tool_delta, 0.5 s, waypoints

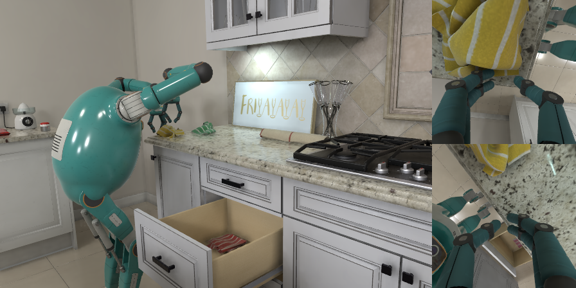R -238 214 1851, 0 100 1, 99 0 15, 10, tips 0 -14 145, 12 13 147, -12 13 146. L -355 291 2043, 0 100 0, -71 0 -71, 33, tips 0 26 145, 12 -24 146, -12 -24 146. Base. Camera 1242, -1 19 98, 100 3 0

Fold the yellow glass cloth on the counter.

R500500500500500500501t500500500i500500501m500500501 L506501522500500500501t500501500i500500500m500499500 B500500500
